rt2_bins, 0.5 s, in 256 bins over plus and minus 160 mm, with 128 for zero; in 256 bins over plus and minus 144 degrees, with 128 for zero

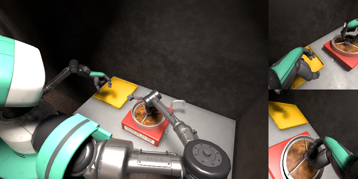R 449 -222 158, 0 -1 -100, 93 37 -1, 38, tips 15 21 124, 25 73 125, 6 76 125, -10 41 57, -21 41 52. L 429 71 206, -12 -39 -91, -96 26 1, 52, tips 15 -13 124, 24 -80 125, 6 -80 125, -10 -40 66, -22 -39 60. Base. Camera -40 -416 804, 63 37 -69, 48 -87 -2

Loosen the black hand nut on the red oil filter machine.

0 128 127 128 128 128 163 193 128 127 129 128 129 128 128 129 129 128 129 127 128 129 127 128 128 128 128 128 128 117 128 128 128 128 128 128 128 128 128 128 128 128 128 128 128 128 128 128
